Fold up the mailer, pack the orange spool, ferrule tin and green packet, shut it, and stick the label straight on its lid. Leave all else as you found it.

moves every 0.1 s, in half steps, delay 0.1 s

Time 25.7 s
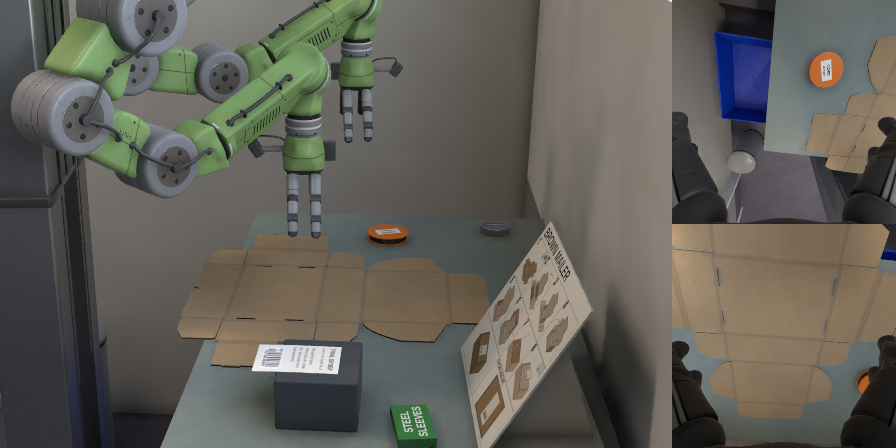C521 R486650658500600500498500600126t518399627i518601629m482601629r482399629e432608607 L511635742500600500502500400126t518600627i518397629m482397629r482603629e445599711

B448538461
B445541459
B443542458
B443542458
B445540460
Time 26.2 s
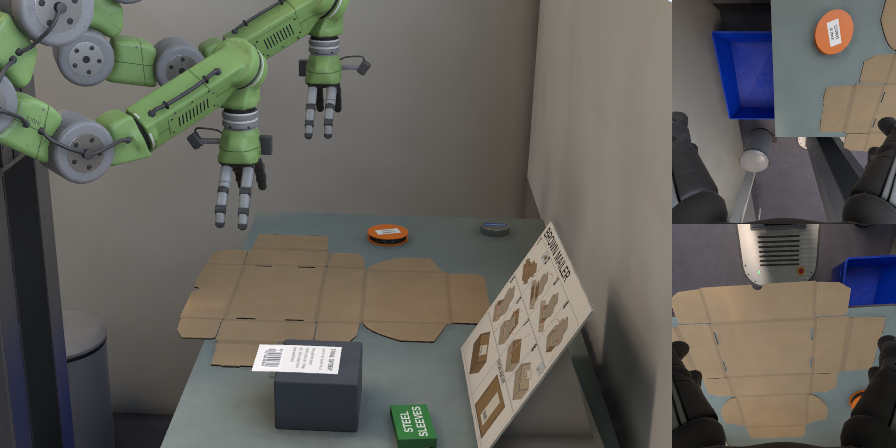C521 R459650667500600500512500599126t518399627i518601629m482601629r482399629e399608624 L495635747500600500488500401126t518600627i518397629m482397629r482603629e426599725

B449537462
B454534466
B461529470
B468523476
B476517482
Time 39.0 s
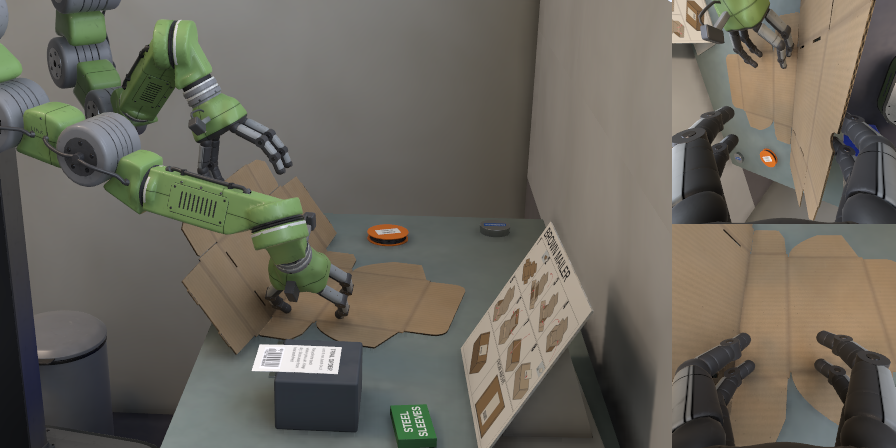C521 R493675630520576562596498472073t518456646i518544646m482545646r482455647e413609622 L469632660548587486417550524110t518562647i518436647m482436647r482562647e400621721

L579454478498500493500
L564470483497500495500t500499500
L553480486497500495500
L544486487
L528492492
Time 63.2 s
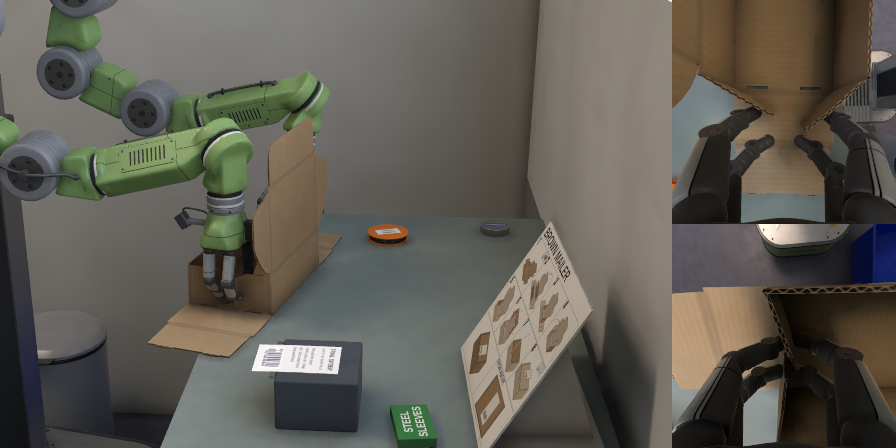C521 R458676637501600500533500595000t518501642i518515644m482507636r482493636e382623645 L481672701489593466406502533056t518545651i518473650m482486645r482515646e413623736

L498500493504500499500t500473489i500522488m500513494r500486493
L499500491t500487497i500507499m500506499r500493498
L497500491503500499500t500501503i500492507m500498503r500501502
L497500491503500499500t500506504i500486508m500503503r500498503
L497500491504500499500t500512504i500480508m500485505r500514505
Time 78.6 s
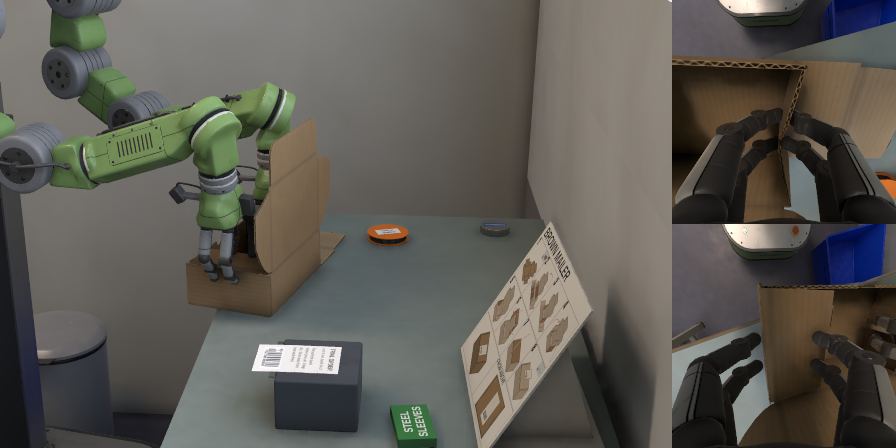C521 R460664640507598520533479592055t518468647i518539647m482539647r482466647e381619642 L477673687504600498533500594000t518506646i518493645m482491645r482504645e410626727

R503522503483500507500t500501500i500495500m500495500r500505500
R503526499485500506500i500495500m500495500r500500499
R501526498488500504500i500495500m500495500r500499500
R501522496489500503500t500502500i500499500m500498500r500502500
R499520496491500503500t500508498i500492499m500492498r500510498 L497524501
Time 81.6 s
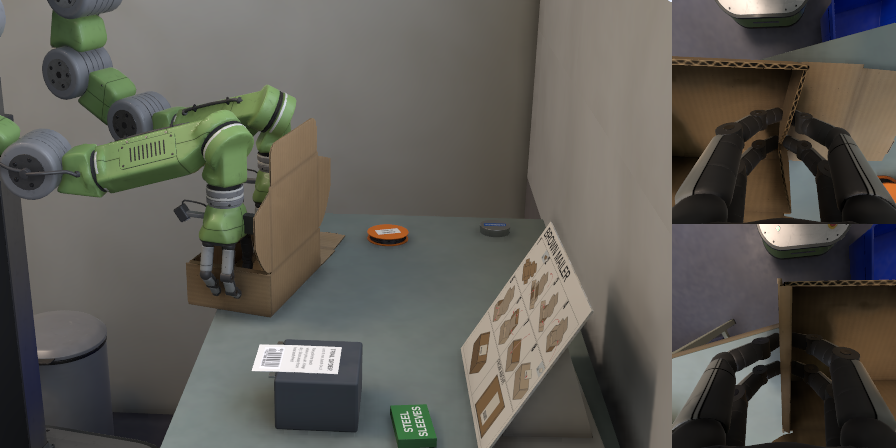C521 R458673636500600500534500594004t518492644i518511643m482511643r482492643e383622644 L476675687503600499533500594000t518508647i518491646m482490646r482506646e410626727

Rt500517490i500474485m500475486r500527484 Lt500502500i500498500m500498500r500502500
L499496502t500507500i500494500m500494500r500507500
Re500500500 L503466505501500503500t500513499i500488500m500488500r500513500e509492497
L504434508501500504500t500516500i500484501m500483501r500517501
L503416503501500504500t500517500i500481501m500481501r500519501
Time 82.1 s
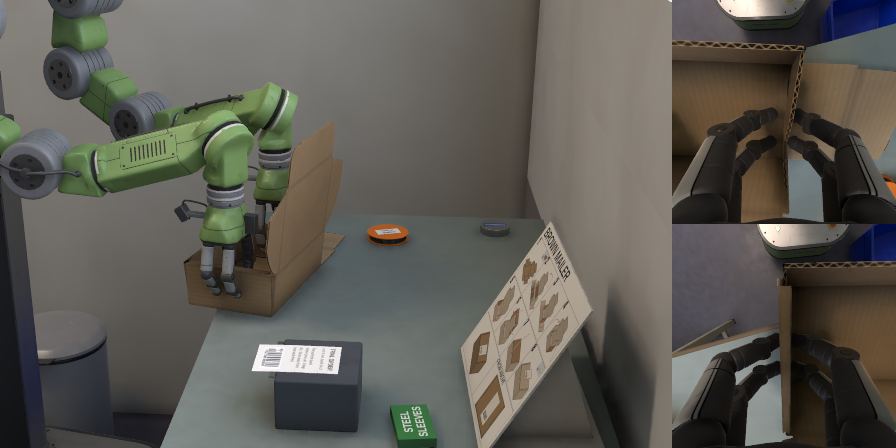C521 R458673636500600500534500594003t518492643i518511643m482511643r482492643e383622644 L477672687502600499533500594020t518518647i518483646m482481646r482515646e410626727

L498418493502496507500t500517500i500481500m500481500r500519500
L490440472499482515500t500517500i500481500m500481500r500519500
L485468451496466524500t500517500i500481500m500481500r500519500
L482488439494454532500t500515500i500484500m500484500r500517500
L482494439493450535500i500491500m500491500
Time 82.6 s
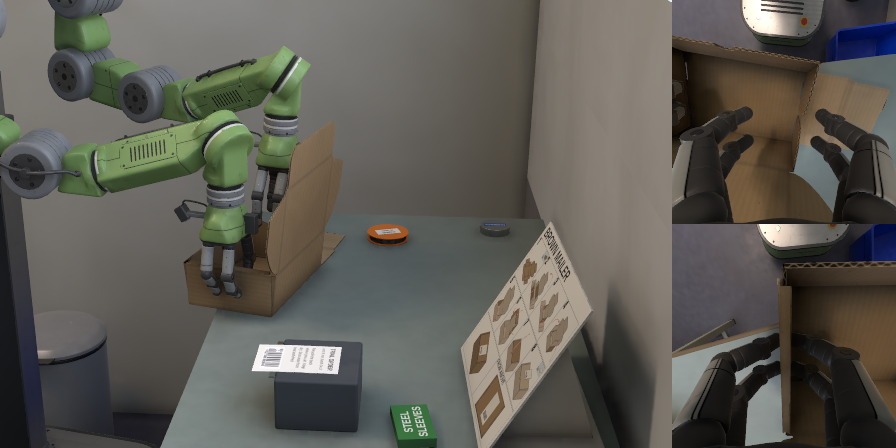C521 R458673636500600500534500594003t518492643i518511643m482511643r482492643e383622644 L475657681489599497517504598075t518545647i518454647m482452647r482544647e416612723

L484498453492448537500m500498500
L488500467488448538500
L492502474486448537500
L491502476486448537500
L491502476486450537500
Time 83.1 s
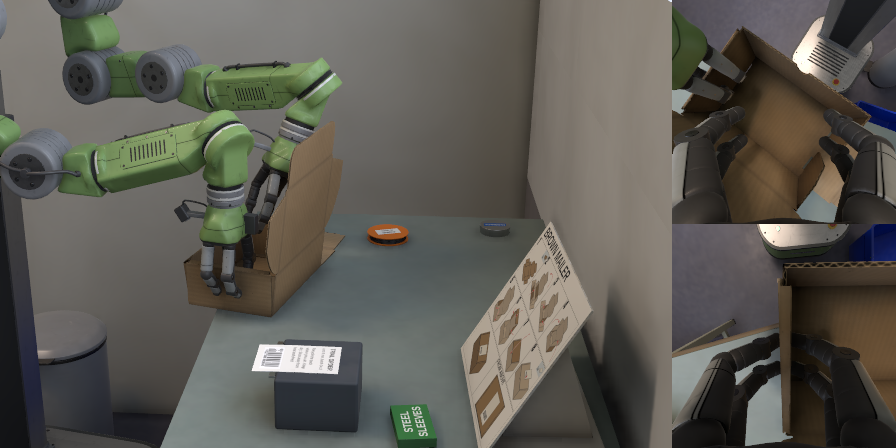C521 R458673636500600500534500594003t518492643i518511643m482511643r482492643e383622644 L471656669463590477468511594088t518552647i518448647m482447647r482552647e425602720

L491504476485450539500
L489504475483450539500
L486506472482448536500
L483508461477448530500
L478510451474448527500
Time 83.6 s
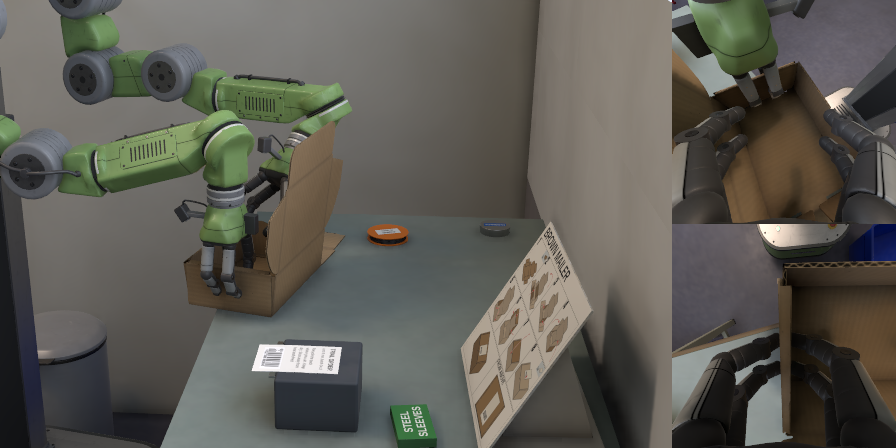C521 R458673636500600500534500594003t518492643i518511643m482511643r482492643e382622644 L468657661453570446427504568088t518552647i518448647m482447647r482552647e427602724

L474514445471450524500
L473514441472452520500
L472518432484464511500
L472520432494480504500
L481514454500492500500
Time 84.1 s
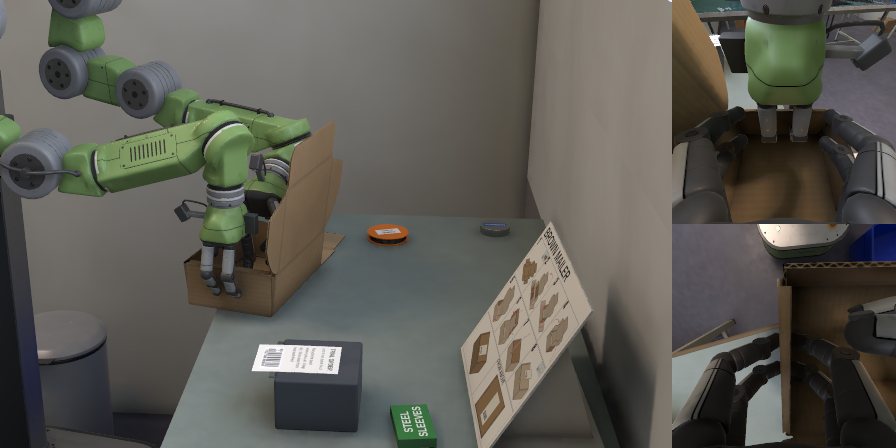C521 R458673636500600500534500594003t518492643i518511643m482511643r482492643e383622644 L462660645469550419407500535088t518552647i518448647m482448647r482552647e414612728

hold
L499500497
hold
L498502499
L497510501
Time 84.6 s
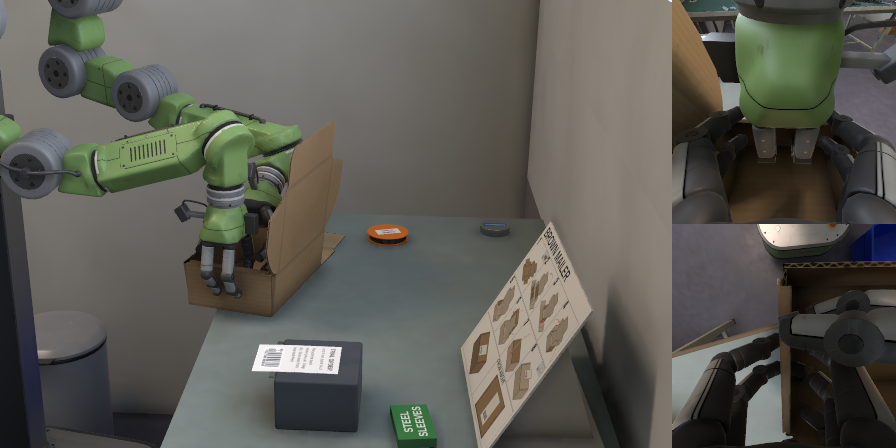C521 R458673636500600500534500594003t518492643i518511643m482511643r482492643e383622644 L460661640471550419406500534088t518552647i518448647m482448647r482552647e412613727

L499518502
L500522500
L500524500
Rt500518490r500528483 L497522501
L497528503
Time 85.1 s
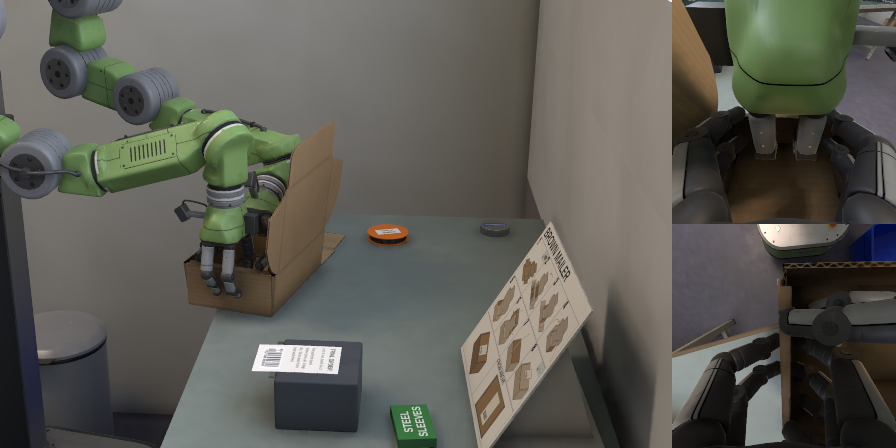C521 R458673636500600500534500594003t518492643i518511643m482511643r482492643e383622644 L461665640471550418406500534088t519553647i518449647m482448647r482552647e413614727

L497536503
L495542503t499498500
L494542504t498497500i500497500
Lt498496500
Li500496500
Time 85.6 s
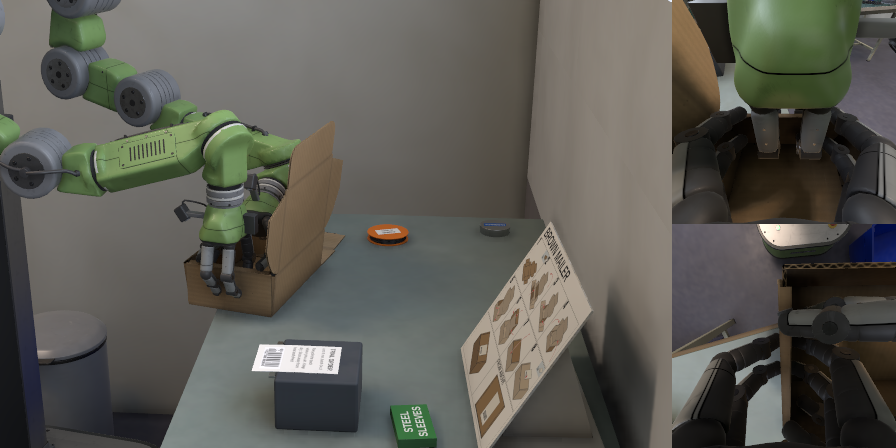C521 R458673636500600500534500594003t518492643i518511643m482511643r482492643e383622644 L461665640471547417406503534089t521555646i518450646m482448647r482552647e414615727

Lt497495501
Rt500515492i500477488m500478489r500525486 L492540506t497494501i500495500
Rt500510495i500484493m500485494r500518491 L492544506t496494501
Rt500507497i500489495m500490496r500513494 L492548504t496493501i500495500
Rt500505498i500492497m500493498r500510496 L494552504i500494501
Rt500503499i500495498m500496499r500508497 L492554504t495492501
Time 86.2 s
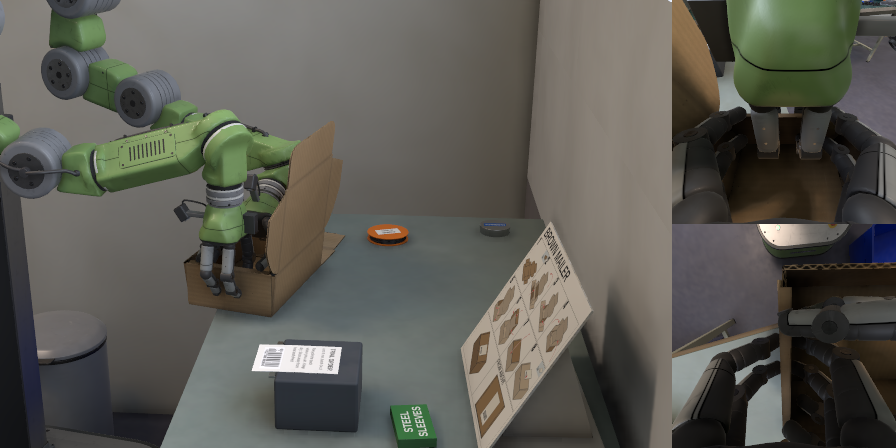C521 R458673636500600500534500594004t518491644i518512644m482511644r482491644e383622644 L461666640471546416406503534089t521555646i518450646m482448647r482552647e414616726

Rt501502499i500496499m500497499r500506498 L492554506
Rt501501499i500497499m500498499r500505498 Lt494491501i500492500
Rt500501500i500498500m500499500r500504499 Lt494491501
Rt500501500i500499500m500499500 Lt493490501i500492500
Rt500501500r500503499 Lt493490501i500492500
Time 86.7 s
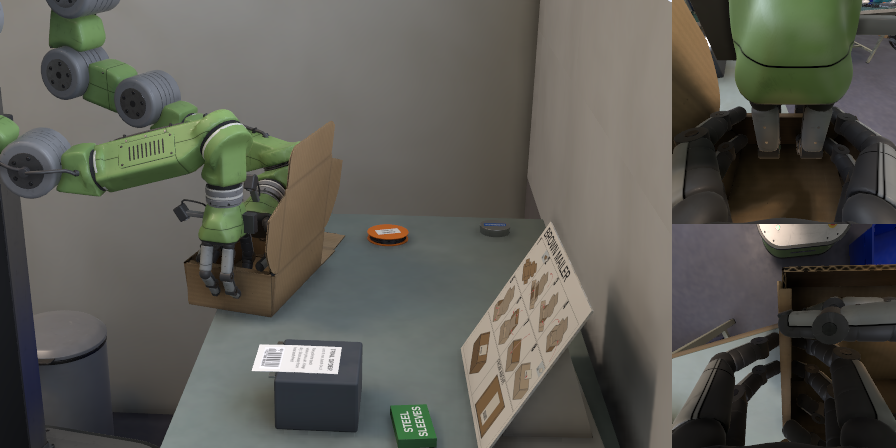C521 R458673636501600500534500594007t518490644i518513644m482513645r482490644e383622644 L461666640471546416406503534088t521554646i518450646m482448647r482552647e415616726

Rm500499500 Lt493490501i500492500
Ri500499500m500500499r500503499 L494552504t493489501i500492500
L494542504t492489501i500491500
Rt500501500 L494528504t492489500
Rt500502500i500497499m500498500r500505499 L495516503t492489500
L499502504
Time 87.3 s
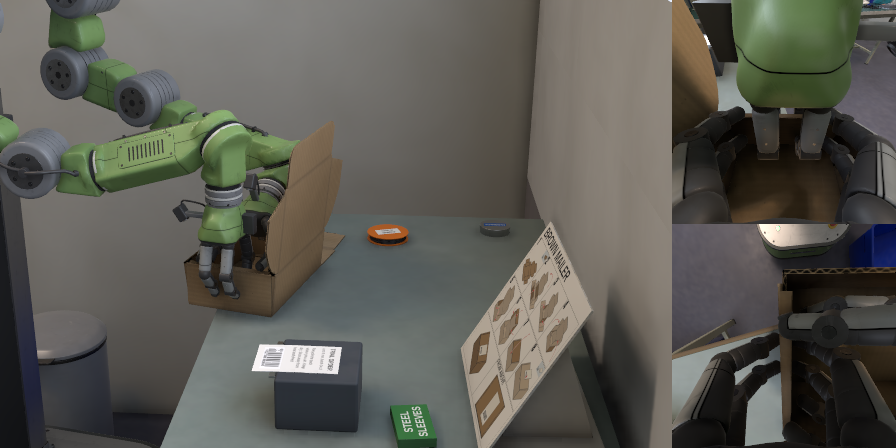C521 R458673636500600500534500594007t518490645i518513645m482513644r482490644e383622644 L460665640470547417406501534088t519552647i518448647m482448647r482552647e414615727

Rr500504499 L501490504
L501482504i500498500
L499486504t498495499i500505500
L499492502t501502500i500507500
Lt505508500
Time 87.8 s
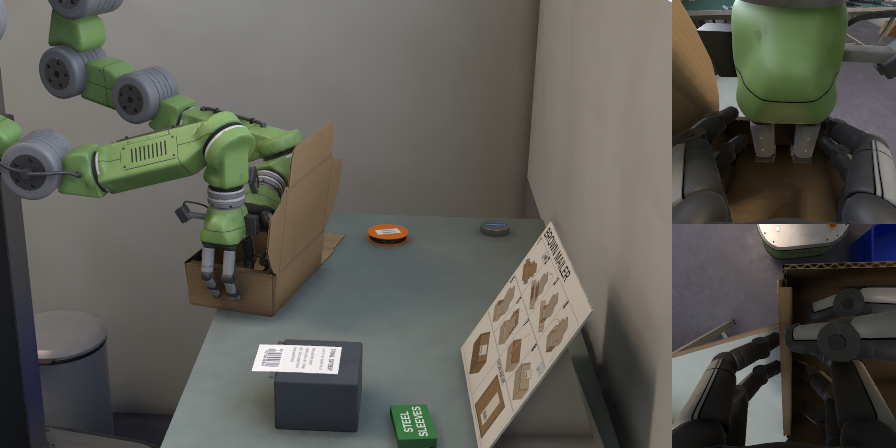C521 R458673636500600500534500594007t518491645i518513645m482513645r482491645e383622644 L460662641471550418406499533085t512543647i518442647m482448647r482552647e412614727

L498498499t505508500
Lt504506500
hold
L497500503t501501500
L495500503
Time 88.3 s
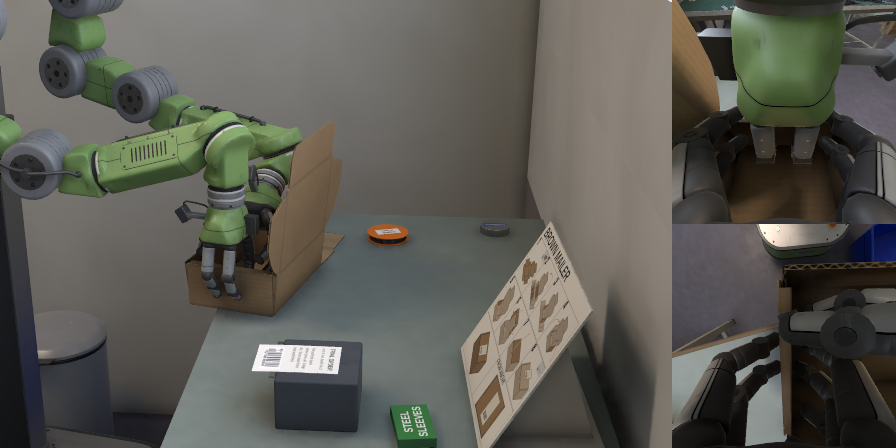C521 R458673636500600500534500594007t518491645i518513645m482513645r482491645e383622644 L460662640471550419406500534088t518552647i518447647m482448647r482552647e412613727

hold
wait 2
L499498502
Rt500502499 L499498504
L501500504
hold
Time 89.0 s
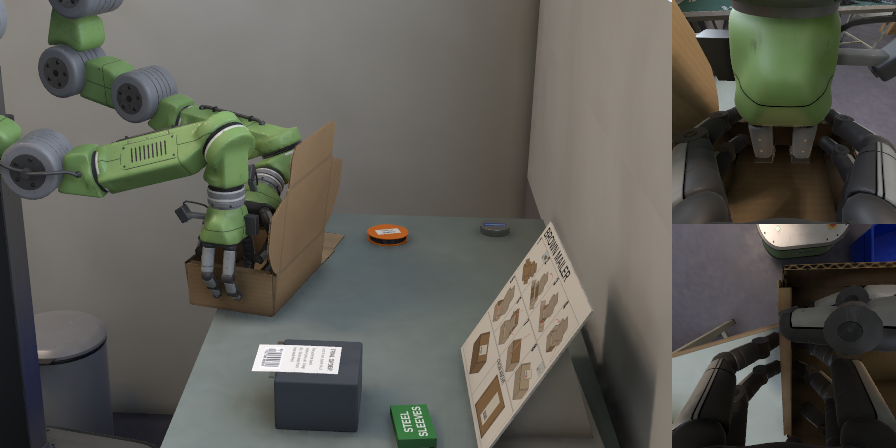C521 R458673636500600500534500594007t518491645i518513645m482513645r482491645e383622644 L460662641471550419406500534088t518552647i518447647m482448647r482552647e412613728

L499506502
L497512501
L497518501
L499520502
L499520502
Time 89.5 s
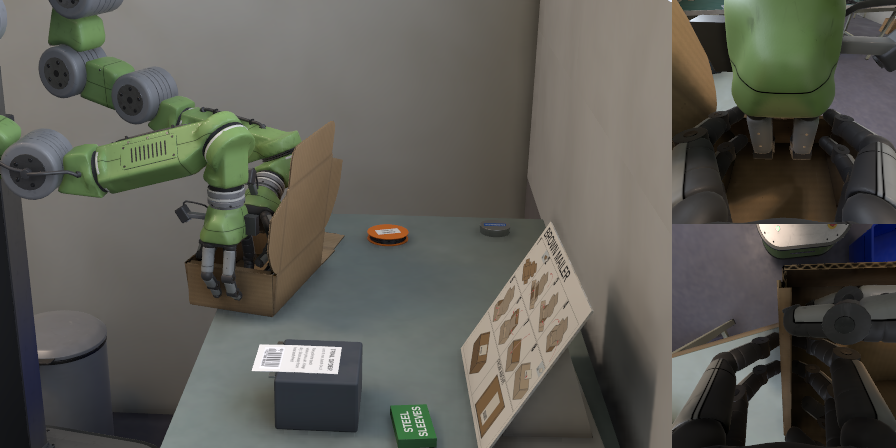C521 R458673636500600500534500594007t518491645i518513645m482513645r482491645e383622644 L460664641471550419406500534088t518552647i518447647m482448647r482552647e412614727

L497524503
L497532503
L495538503
hold
L492536504t498496501i500497501
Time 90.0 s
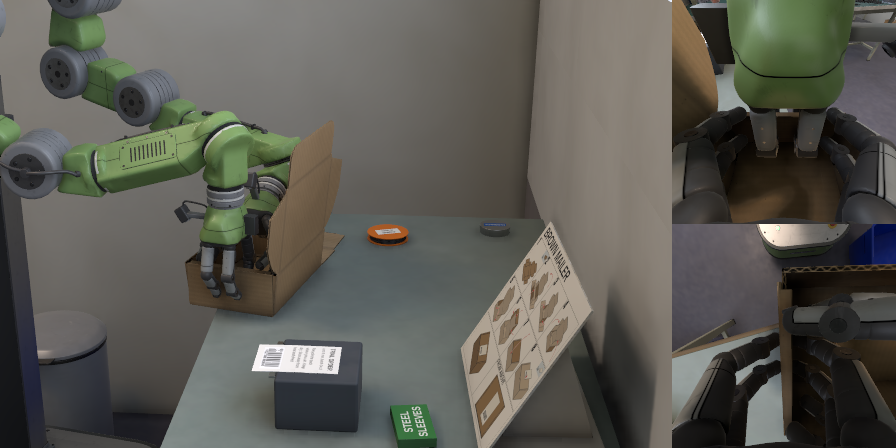C521 R458673636500600500534500594007t518491645i518513645m482514645r482491645e383622644 L461665641471548417406502534088t521555646i518450646m482448647r482552647e413615727

hold
Lt497495501i500496501
hold
L492540504i500495501
L493544502t496494500i500495500
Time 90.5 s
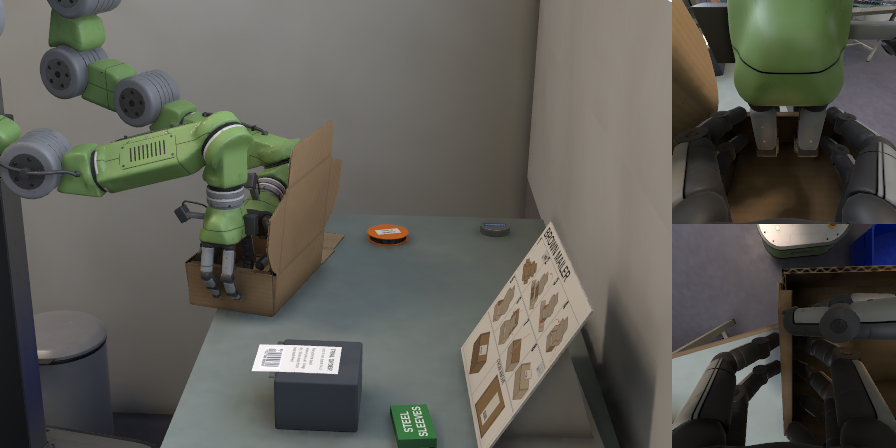C521 R458673636500600500534500594007t518491645i518513645m482514645r482491645e383622644 L461665641471547417406503534088t521554647i518450647m482448647r482552647e413616727

L492548504i500494500
L491552503t495493500
Lt495492501
Li500493501
Lt495492501
